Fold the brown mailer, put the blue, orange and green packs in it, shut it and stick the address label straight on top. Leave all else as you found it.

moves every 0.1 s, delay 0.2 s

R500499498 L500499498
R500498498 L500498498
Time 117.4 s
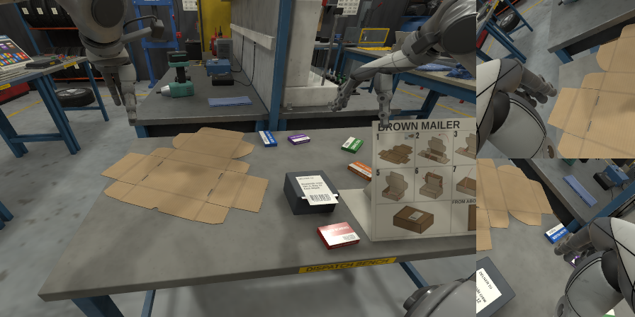C534 R571552371500600500450500587104t509490633i525612635m507613635r489613631e634559307 L436547369500600500549500413104t509510633i525388635m506387635r489387631e397508276 E471534

R499495499e500495500 L500495498e502497502
R499490499e500490500 L499490499e501493502
R499485498e500486500 L499486499e501488502
R500482498e500483500 L499483498e501484502
R500478498e500479500 L500479498e502480502
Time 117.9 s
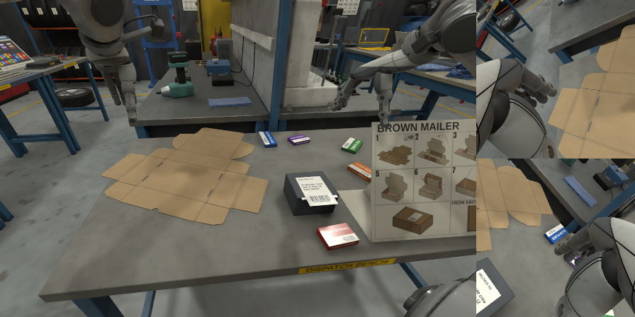C534 R571552371500600500450500587104t509490633i525612635m507613635r489613631e634559307 L436547369500600500549500413104t509510633i525388635m506387635r489387631e397508276 E471534

R500475498e500476500 L500474498e502478502
R499471498e499473501 L500471498e503477502
R499471499e499473501 L499471498e503477501
R499474499e499475501 L499475499e503478502
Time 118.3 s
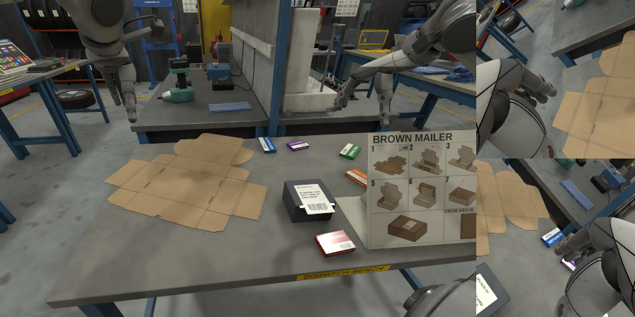C534 R571551371500600500450500587104t509490633i525612635m507613635r489613631e634559307 L436547369500600500549500413104t509510633i525388635m506387635r489387631e397508276 E471534

R500477498e500478500 L499478499e502479502
R500478498e500478500 L500478498e501480502
R500477498e500477500 L500476498e501479502
R499476498e500476500 L500476498e502479502
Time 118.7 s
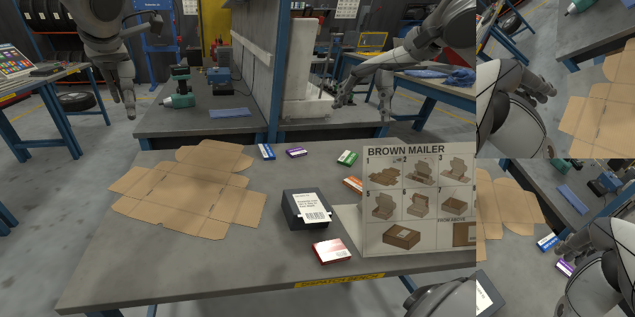C534 R571550371500600500450500587104t509490633i525612635m507613635r489613631e633558307 L436546369500600500549500413104t509510633i525388635m506387635r489387631e398507276 E471534

R499476498e500477500 L499477498e502479502
R500477498e500478500 L499477498e502480502
R500477498e500478500 L499477498e502480502
R500478498e500478500 L500478498e502481502
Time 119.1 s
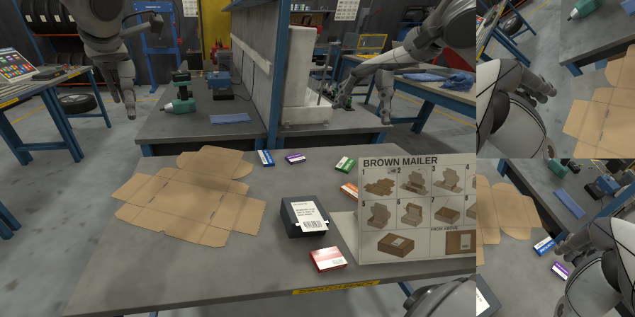C534 R571550371500600500450500587104t509490633i525612635m507613635r489613631e633558307 L436546369500600500549500413104t509510633i525388635m506387635r489387631e398507276 E471534

R499480498e500480500 L500481498e501482502
R499478499e500479501 L500479499e502481502
R499478499e500478501 L499478499e502480502
R500478498e500478500 L499478498e501480502
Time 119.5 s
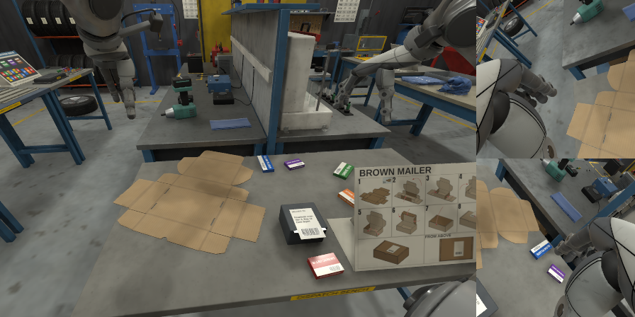C534 R571550371500600500450500587104t509490633i525612635m507613635r489613631e633558307 L436545369500600500549500413104t509510633i525388635m506387635r489387631e398507276 E471534

R500477498e500478500 L499478497e501479502
R500477498e500478500 L500478498e501479502
R499475498e500475500 L500475498e502478502
R499475498e500476500 L500475498e502479502
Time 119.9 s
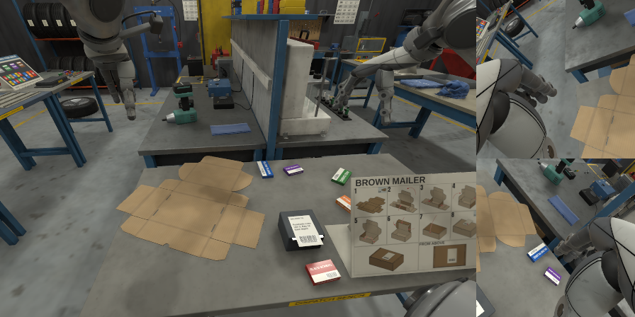C534 R571550371500600500450500587104t509490633i525612635m507613635r489613631e633558307 L436546369500600500549500413104t509510633i525388635m506387635r489387631e397507276 E471534

R499476498e500476500 L499476498e502479502
R500478498e500478500 L499478498e502480502
R500478498e500479500 L499478498e502480502
R500478498e500479501 L500478498e502480502
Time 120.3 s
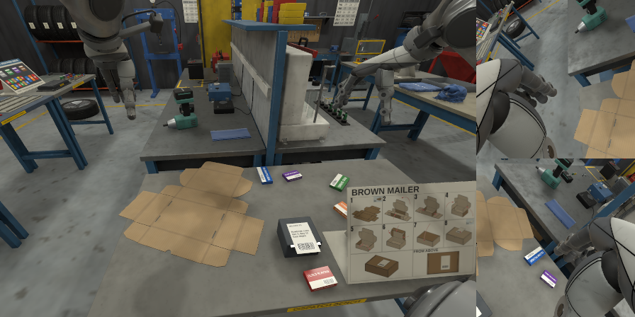C534 R571550371500600500450500587104t509490633i525612635m507613635r489613631e633558307 L436546369500600500549500413104t509510633i525388635m506387635r489387631e397507276 E471534

R499477498e500478500 L500478498e502480502
R499478498e500478500 L500479498e502481503
R499477498e500477500 L499478498e502480502
R500477498e500478500 L499477498e502480502
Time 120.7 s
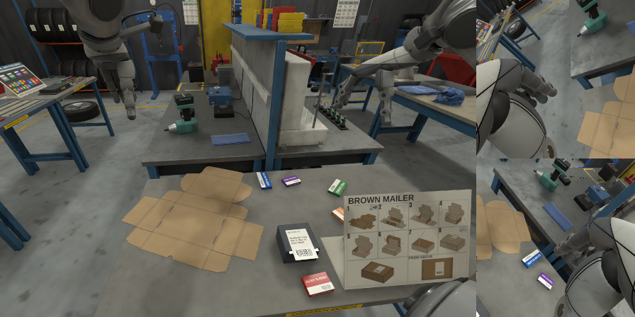C534 R571550371500600500450500587104t509490633i525612635m507613635r489613631e633558307 L436546369500600500549500413104t509510633i525388635m506387635r489387631e398507276 E471534

R500480498e500480500 L499479498e501481502
R500484498e501483499 L500484498e500483503
R499488498e501486499 L500489498e500487503
R499492498 L500493498
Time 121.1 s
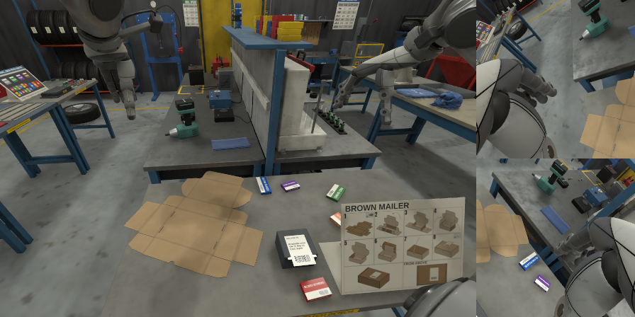C534 R571550371500600500450500587104t509490633i525612635m507613635r489613631e633558307 L436546369500600500549500413104t509510633i525388635m506387635r489387631e397507276 E471534

hold
hold
hold
hold
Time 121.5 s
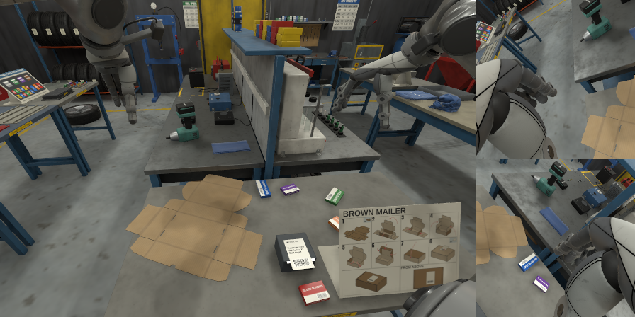C534 R571552371500600500450500587104t509490633i525612635m507613635r489613631e634559306 L436548369500600500549500413104t509510633i525388635m506387635r489387631e397508276 E471534

E500501
E493513
E480537
E467560
E463567
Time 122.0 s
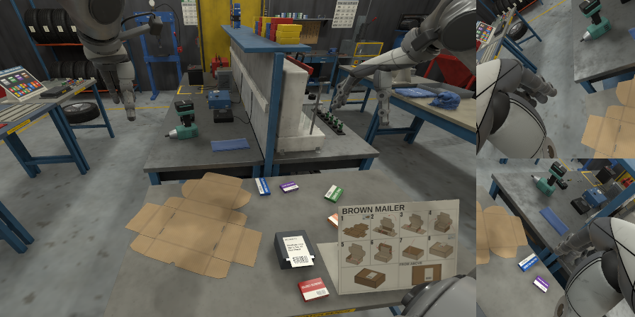C535 R569551372500600500450500586104t509490633i525612635m507613635r489613631e633559308 L435547368500600500550500414104t509510633i525388635m506387635r489387631e397507275 E470535

E472551
hold
hold
hold
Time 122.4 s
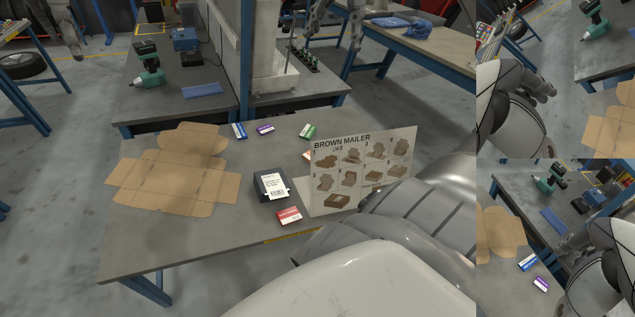C549 R550546382500600500439500579104t509490633i525612635m507613635r489613631e621553326 L417542360500600500561500421104t509510633i525388635m506387635r489387631e391502263 E463549

hold
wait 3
B501503495
B503509485
B506516473
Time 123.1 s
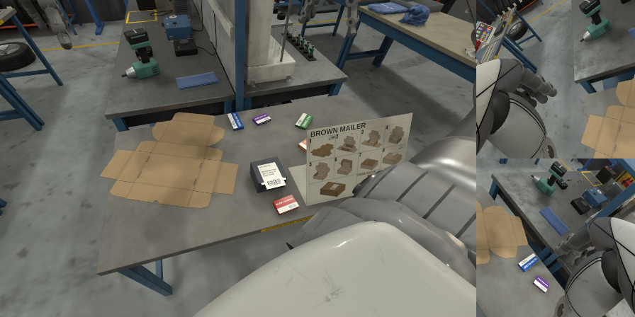C551 R548545382500600500438500578104t509490633i525612635m507613635r489613631e620553328 L415541359500600500562500422104t509510633i525388635m506387635r489387631e391502262 E462550

B509523462
L497499497 B512529452
B514534442
B517539433
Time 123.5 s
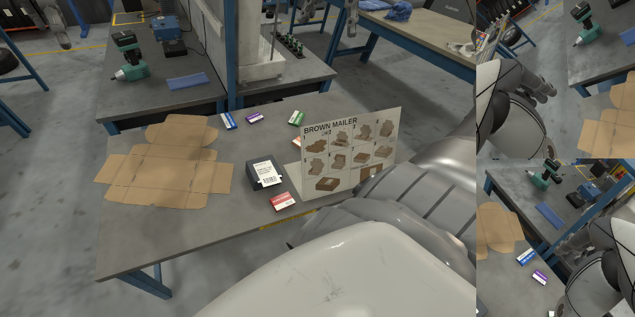C551 R547546382500600500438500578104t509490633i525612635m507613635r489613631e619553328 L415541359500600500562500422104t509510633i525388635m506387635r489387631e390502261 E462550

B519543426
B520546421
B521547418
B522548416
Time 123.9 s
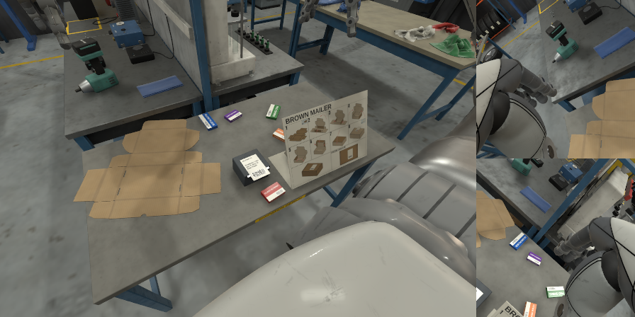C551 R547545383500600500438500578104t509490633i525612635m507613635r489613631e619553328 L415541359500600500562500422104t509510633i525388635m506387635r489387631e390502262 E462550

B522548417
B521547419
B519545422
B518542428
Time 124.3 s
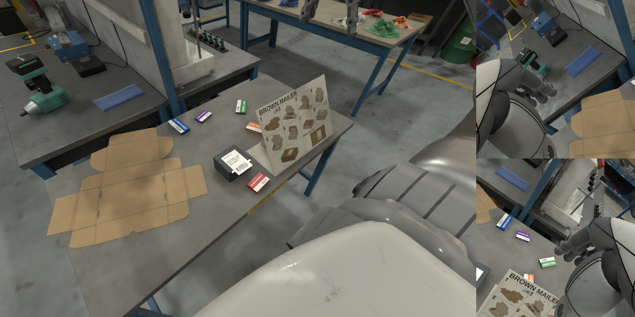C551 R547545383500600500438500578104t509490633i525612635m507613635r489613631e620553329 L415541359500600500562500422104t509510633i525388635m506387635r489387631e391502262 E462550

B516538435
B514533444
B511527454
B508520465
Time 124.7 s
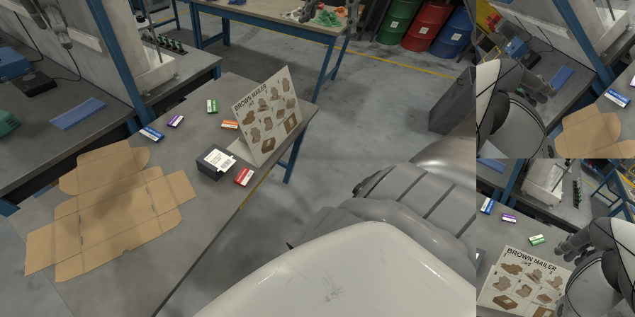C551 R548545383500600500438500578104t509490633i525612635m507613635r489613631e620553326 L415541360500600500562500422104t509510633i525388635m506387635r489387631e391502264 E462550

B505513477
B502507489
hold
hold
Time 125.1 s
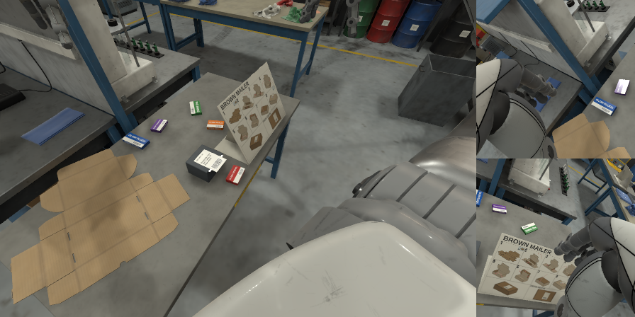C551 R548545383500600500438500578104t509490633i525612635m507613635r489613631e621553328 L416541360500600500562500422104t509510633i525388635m506387635r489387631e392502262 E462550

hold
hold
hold
R499503498e500503500 L499503498e502505503
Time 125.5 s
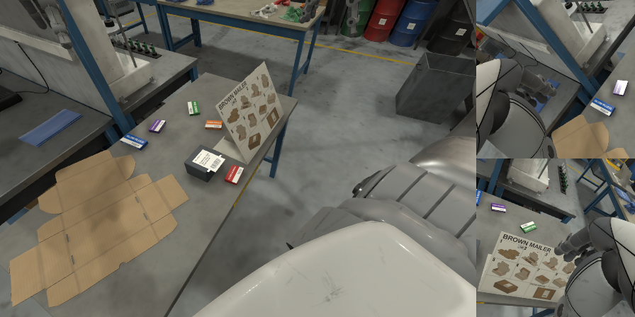C551 R548545383500600500438500578104t509490633i525612635m507613635r489613631e619553328 L415541359500600500562500422104t509510633i525388635m506387635r489387631e391502262 E462550

R500510498e500511500 L500510498e502513503
R501519498e500519500 L501519498e502521503
R501524498e500524500 L501525498e501525503
R500526498e500525500 L500526498e500525502
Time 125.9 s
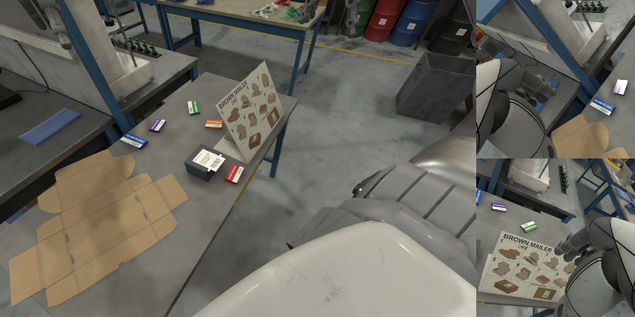C551 R548546383500600500438500578104t509490633i525612635m507613635r489613631e620553328 L415541359500600500562500422104t509510633i525388635m506387635r489387631e391502262 E462550

R499523498e500523500 L499523498e501524502
R499517498e499518501 L499517497e503522502
L500508497e503515502
hold
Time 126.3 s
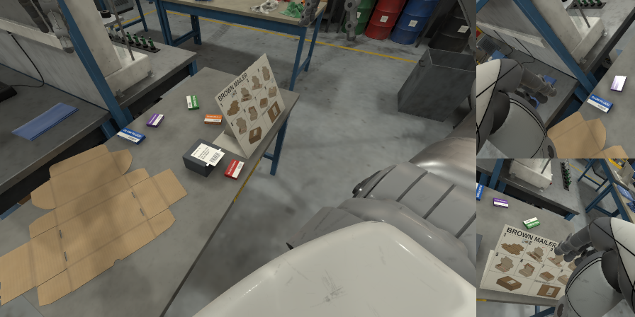C551 R548547382500600500438500578104t509490633i525612635m507613635r489613631e620554328 L415543359500600500562500422104t509510633i525388635m506387635r489387631e390502262 E462550

hold
hold
R500500498
E501500
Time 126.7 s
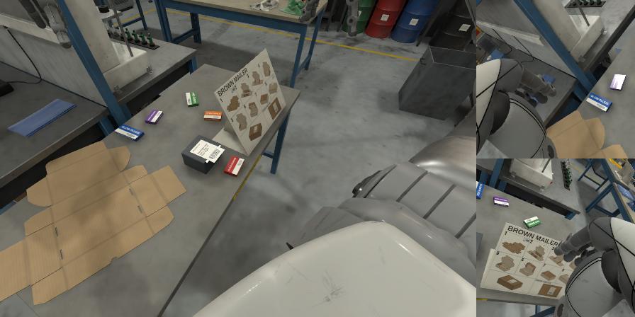C551 R548545383500600500438500578104t509490633i525612635m507613635r489613631e620553328 L415541359500600500562500422104t509510633i525388635m506387635r489387631e391502262 E462550

E516499
E544499
E580498
E609498
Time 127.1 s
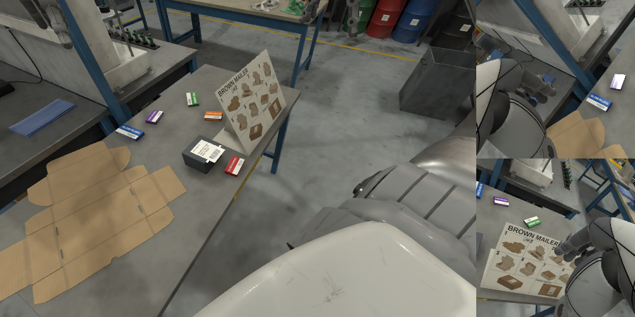C551 R549545382500600500438500579104t509490633i525612635m507613635r489613631e621553327 L417541360500600500562500421104t509510633i525388635m506387635r489387631e391502263 E463550

E623497
E618497
E595498
E560499
